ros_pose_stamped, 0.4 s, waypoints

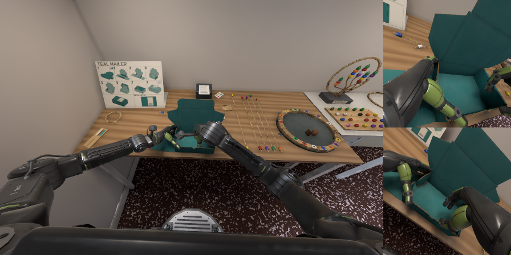R 450 -15 900, 1 5 -100, 99 13 1, 31, tips 15 24 125, 23 70 125, 6 70 126, -10 40 66, -21 39 60. L 506 76 846, 1 -87 -49, -99 -6 10, 96, tips 25 35 108, 21 -127 110, 4 -126 112, -12 -127 109, -28 -117 93. Base. Head 2 50. Camera 98 4 1417, 64 2 -77, 4 -100 0
right_pose: {position: {x: 0.4496, y: -0.0153, z: 0.8995}, orientation: {x: -0.660, y: -0.751, z: -0.020, w: 0.014}}
right_gripper: {position: 0.0309}
right_thumb: {thumb_x: 0.0150, thumb_y: 0.0239, thumb_z: 0.1246}
right_index: {index_x: 0.0233, index_y: 0.0697, index_z: 0.1251}
right_middle: {middle_x: 0.0059, middle_y: 0.0700, middle_z: 0.1256}
right_ring: {ring_x: -0.0098, ring_y: 0.0399, ring_z: 0.0659}
right_little: {little_x: -0.0211, little_y: 0.0389, little_z: 0.0598}
left_pose: {position: {x: 0.5055, y: 0.0758, z: 0.8463}, orientation: {x: 0.646, y: -0.572, z: 0.339, w: 0.376}}
left_gripper: {position: 0.0960}
left_thumb: {thumb_x: 0.0252, thumb_y: 0.0355, thumb_z: 0.1081}
left_index: {index_x: 0.0208, index_y: -0.1265, index_z: 0.1097}
left_middle: {middle_x: 0.0037, middle_y: -0.1264, middle_z: 0.1119}
left_ring: {ring_x: -0.0122, ring_y: -0.1266, ring_z: 0.1086}
left_little: {little_x: -0.0281, little_y: -0.1168, little_z: 0.0926}
base: {forward: 0.0000, left: 0.0000, turn_left: 0.000}
head: {pan: 0.036, tilt: 0.874}

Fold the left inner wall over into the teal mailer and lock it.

right_pose: {position: {x: 0.4446, y: -0.0073, z: 0.8992}, orientation: {x: -0.710, y: -0.704, z: -0.025, w: 0.012}}
right_gripper: {position: 0.0311}
right_thumb: {thumb_x: 0.0151, thumb_y: 0.0238, thumb_z: 0.1246}
right_index: {index_x: 0.0233, index_y: 0.0698, index_z: 0.1251}
right_middle: {middle_x: 0.0059, middle_y: 0.0701, middle_z: 0.1255}
right_ring: {ring_x: -0.0098, ring_y: 0.0399, ring_z: 0.0657}
right_little: {little_x: -0.0208, little_y: 0.0393, little_z: 0.0595}
left_pose: {position: {x: 0.5060, y: 0.0780, z: 0.8382}, orientation: {x: 0.644, y: -0.577, z: 0.342, w: 0.366}}
left_thumb: {thumb_x: 0.0150, thumb_y: 0.0316, thumb_z: 0.1107}
left_index: {index_x: 0.0205, index_y: -0.1260, index_z: 0.1109}
left_ring: {ring_x: -0.0122, ring_y: -0.1256, ring_z: 0.1086}
left_little: {little_x: -0.0281, little_y: -0.1183, little_z: 0.0918}
base: {forward: 0.0001, left: 0.0000, turn_left: 0.000}
